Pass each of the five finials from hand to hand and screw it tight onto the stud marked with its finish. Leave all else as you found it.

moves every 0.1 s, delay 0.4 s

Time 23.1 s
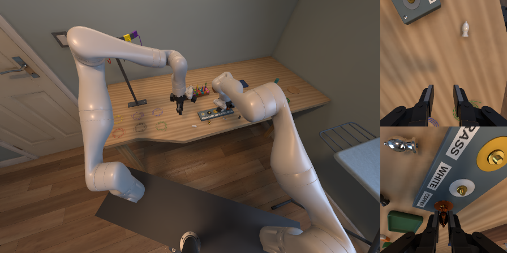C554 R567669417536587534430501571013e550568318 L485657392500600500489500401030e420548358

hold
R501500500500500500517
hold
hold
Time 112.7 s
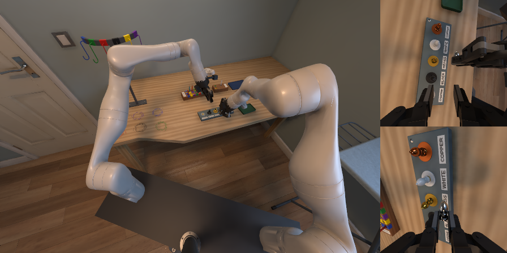C554 R549663397475589539527545415013e562544303 L531645406542589485540467414031e435567372

R496497500510487497500 L503501499498498501500
R496498500511487496500 L503501500498498501500
R496499500511487496500 L502500500498497501500
R496499500511488496500 L503501499498498500500
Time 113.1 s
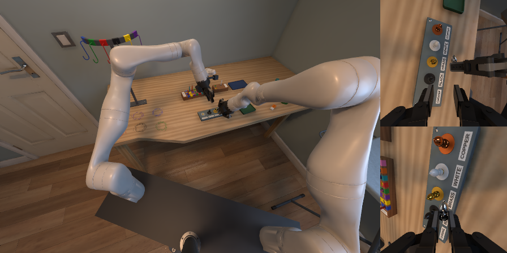C554 R548662397471584546545555429013e575541303 L533645406542589484543465417031e436567372

R496498500512488495500 L504501499498498500500
R496497500512487494500 L503501500498498501500
R496498500512488495500 L503500500498498501500
R496498501512488495500 L502501500498498501500
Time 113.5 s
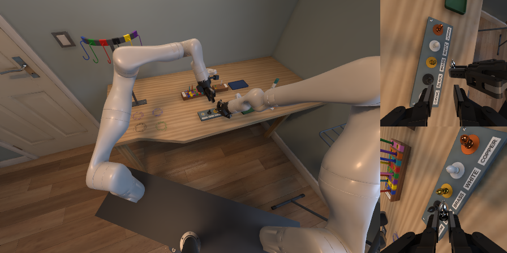C554 R546661397466577554563562453013e598542306 L534645406541589483547463420031e439568372

R495498500513488494500 L501501499
R495498500513489494500 L502501499499499500500
R494499500513490494500 L502500500498498500500
R495499501513490493500 L502500500
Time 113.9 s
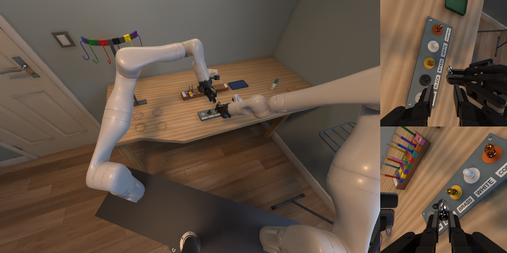C554 R544660397462570560574562474013e611548308 L535646406541589481549461422031e441569372

R495499500513490493500 L502500500499499501500
R496499499513491493500
R496498500513491492500 L501501499
R495498500514491492500 L500501500499499500500
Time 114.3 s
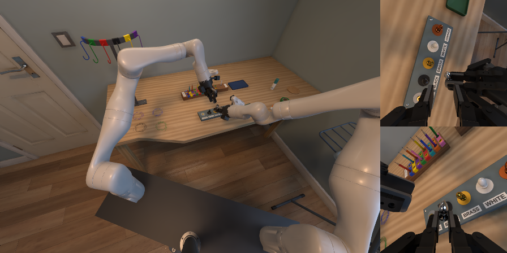C554 R542659397458561567583555503013e625558312 L536646406541589480552459425031e442570373

R496499500513492492500 L501500500
R496499499512493492500
R497499500510494494500
R498500500506496497500 L500500500500499500500
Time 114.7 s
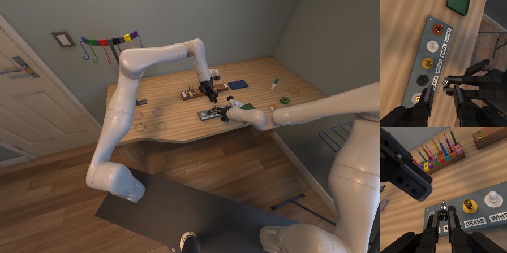C554 R540658397454552572587541526013e629564314 L537646405541589480552459425031e443570373

R500500500503499499500
hold
hold
hold
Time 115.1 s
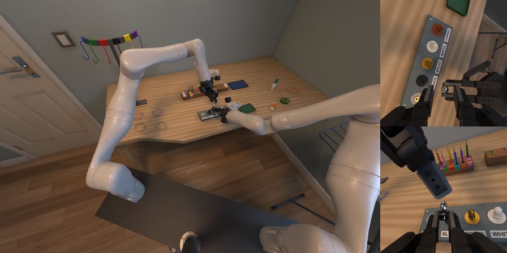C554 R538657397452544576588527540013e630568316 L537646405541589479553458426031e443570373

L501503498499500500500
L502508495
L502512492499501501500
L501513492499500501500
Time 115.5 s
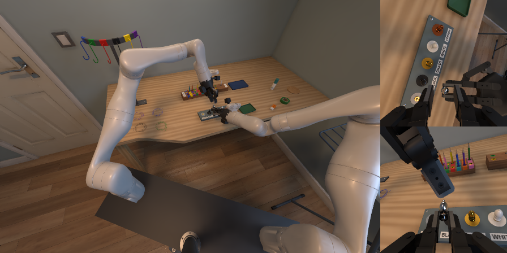C554 R538657397452543576588526541013e630569316 L537646406541589480554458426031e443570373

L501510495499500500500
L499506497
L499502499
hold
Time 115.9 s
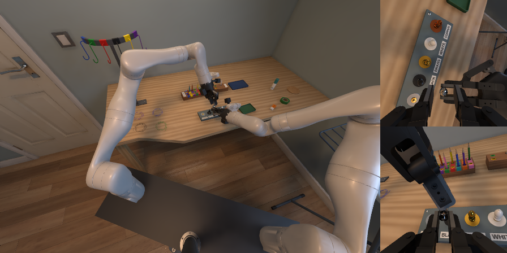C554 R538657397452543576588526541013e630569316 L538651403540589478554458427031e443571373

hold
L500500500500500500469
hold
hold
hold
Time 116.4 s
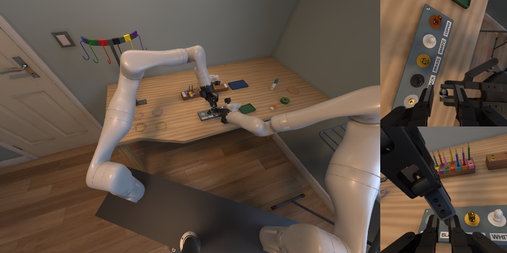C554 R538657397452543576588526541013e630569316 L537652402540589477553457427031e443572374

hold
hold
hold
hold
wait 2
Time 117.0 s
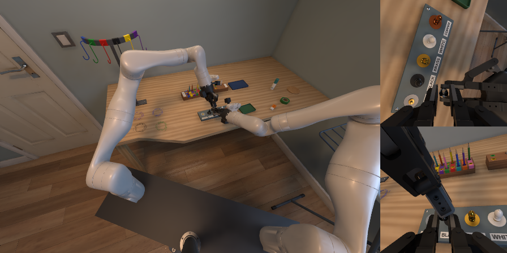C554 R538657397452543576588526541013e630569316 L537652402540589477553457427013e443572374

R500500500500499500517
hold
hold
hold
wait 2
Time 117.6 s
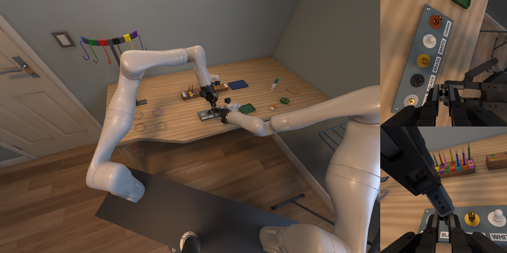C554 R538657397452543576587526541013e631569316 L538652402540589477554457427013e443572374

R500500499 L498498500501500500500
R501500498 L494494501503500500500
R502499496 L489495503507500499500e481487496
R504498493 L485502502512500499500e470484494
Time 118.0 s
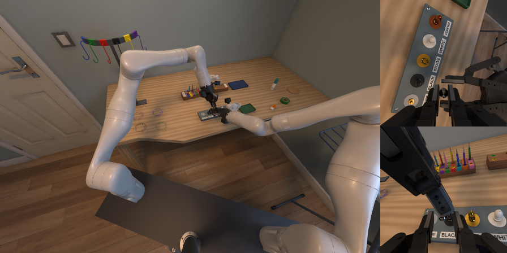C554 R538657397451543576587526541030e631569316 L538652402540589477553457427013e443572374

R505497491 L483508500515499499500e466482492
R506495490 L484507499517500499500e470478487
R504493491 L483508500517500499500
R502492494 L483510500516500499500
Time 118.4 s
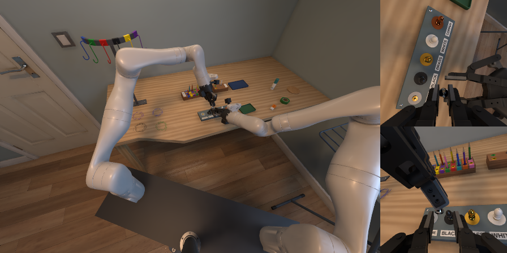C554 R539657396451543576587526541030e631568315 L535651402540590482553461425013e439568372

R501491498 L484511500515500499500
R501493500 L487514500514500500500
R500495500 L491518500512500500500
L496517499508500500500
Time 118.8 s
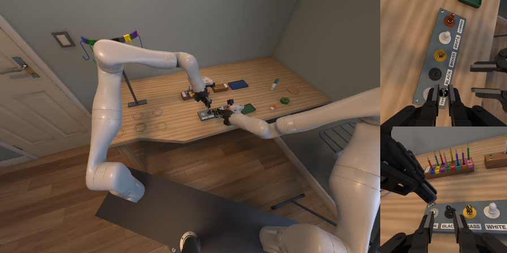C554 R541655392451543576587526542030e634565312 L527655402542591507553482417013e425556365

L498511499
L500504500
hold
L500501500
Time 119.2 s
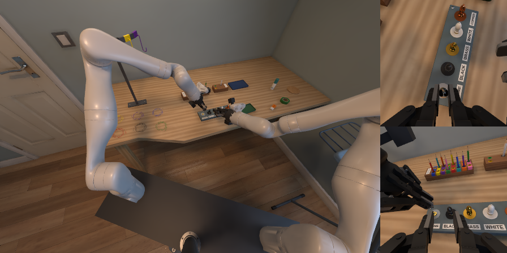C554 R541652391451543576587526541030e633563310 L522663402542587524553498415013e428548358

L500501500501500500500
R500500500
hold
L500500500
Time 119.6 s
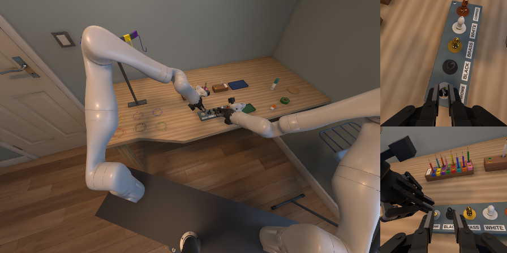C554 R541652391451543576587526541030e633563310 L522664402542587526553500415013e430548358

L500502500
L501503500500500499500
L501505499
L500505499
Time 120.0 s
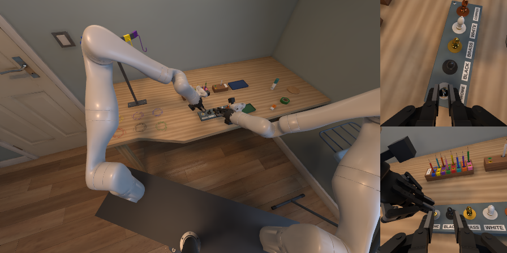C554 R541652391451543576587526541030e633563310 L522664402542587527553501415013e430547357

L501503500
L500502501
L500502500500506500500e482515513
L500502500500514500500e462534527
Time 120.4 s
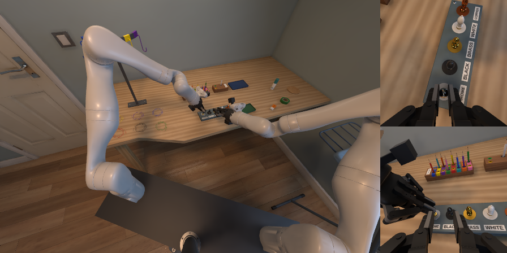C554 R541652391451543576587526541030e633563310 L522666402543586527553500415013e431547358

L500501500500518499500e455547532
L500501500500518499500e459552530
L500501500499517499500e468552526
L500501500499516499500e478544519
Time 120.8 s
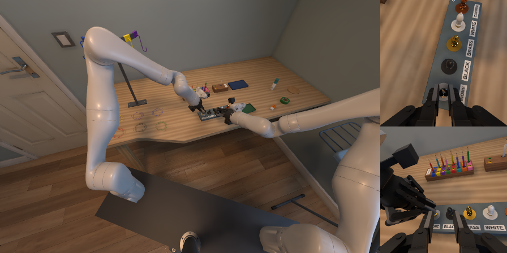C554 R541652391451543576587526541030e633563310 L522667402543587525550500413013e429550360

L500501500500516499500e487535513
L500501500500516500500e493529511
L500501500500516500500
L500501500500516500500
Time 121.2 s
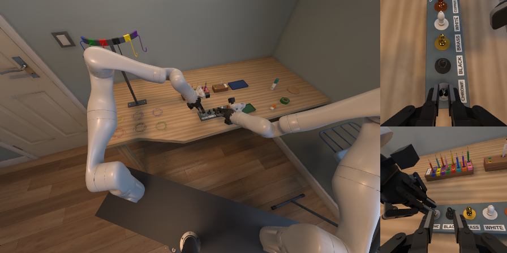C554 R541652391451543576587526541030e633563310 L522667402548587512525500403013e412571372

L500501500500517500500
L500501500500518500500
L500501500500518500500
L500501500500519500500
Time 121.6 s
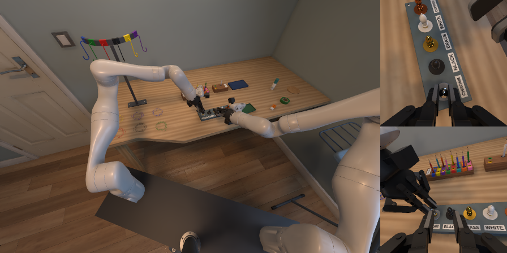C554 R541652391451543576587526541030e633563310 L522667402550586500500500400013e408584377

L500501500500519500500
L500500500501519500500
L500498500501519500500e522512505
L500497500500514500500
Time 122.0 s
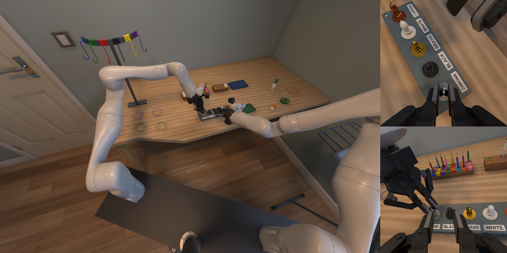C554 R541652391451543576587526541030e633563310 L522667402548586484469499405013e414595382

L500496500500506499500
hold
hold
L500496500500500500510
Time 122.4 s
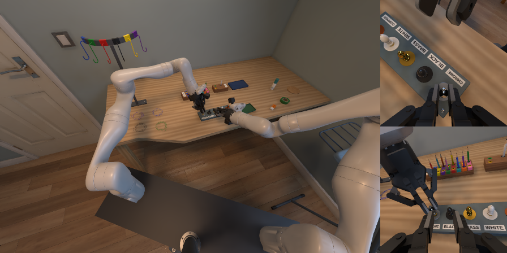C554 R541652391451543576587526541030e633563310 L522667402541587471443499418013e424600384

L500496500500500500505
hold
hold
hold
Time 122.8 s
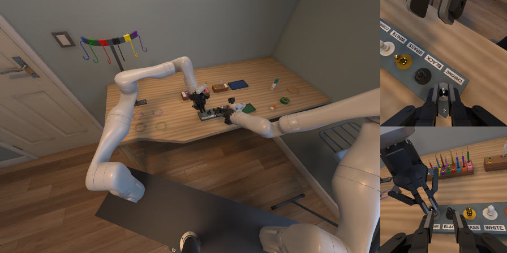C554 R541652391451543576587526541030e633563310 L522667402541586470441500419013e424601384

hold
L500503499
L498505497
L496509495
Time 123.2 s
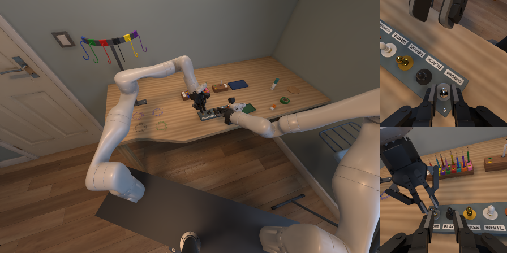C554 R541652391451543576587526541030e633563310 L522665403541586470441500419019e424600384

L501507493
L508505490
L512504495
L510503503
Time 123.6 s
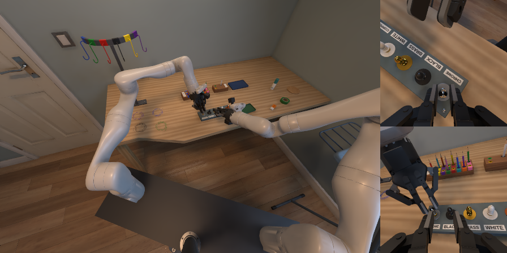C554 R541652391451543576587526541030e633563310 L522666402541586470441500419018e423600384

L500501510500500500500
L490499512
L485499516
L485499514
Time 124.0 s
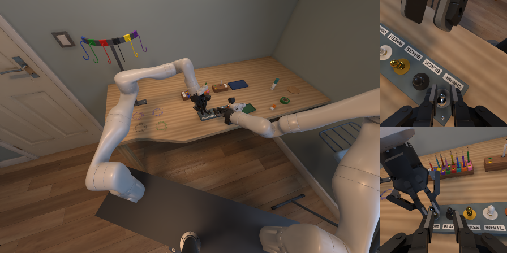C554 R541652391451543576587526541030e633563310 L525668400541586470441500419018e424601384

L487499505
L491499496
L501499489e494501500
L510500488
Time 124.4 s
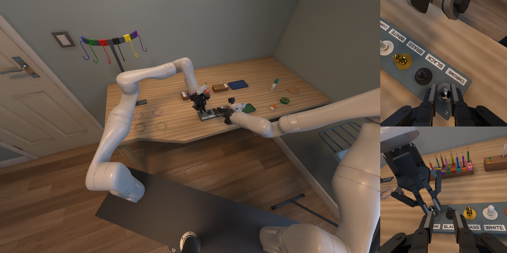C554 R541652391451543576587526541030e633563310 L522668404540586469441499420020e425601384

L516500484
L516501484
L512500494
L509500504
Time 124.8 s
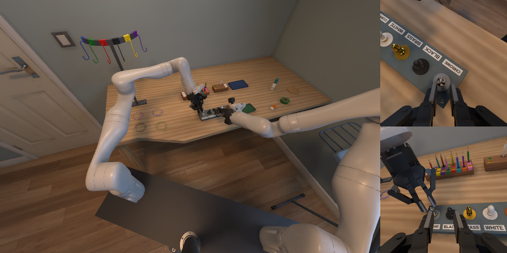C554 R541652391451543576587526541030e633563310 L518668404541587471442500419019e420601383

L501501510
L490501512
L484501516
L484500515
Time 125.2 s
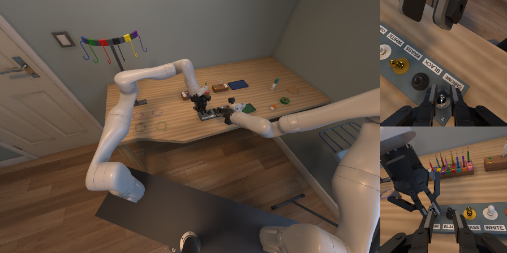C554 R541652391451543576587526541030e633563310 L525668400541586470441500419018e426601384

L487500505
L491500496
L501500489
L510500488e503501500
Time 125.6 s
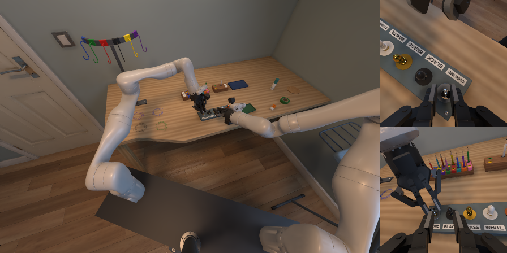C554 R541652391451543576587526541030e633563310 L522668404540586469441499420020e425601384

L516500484e508502501
L516501485e510501501
L512500495e513501501
L509500504e514503501
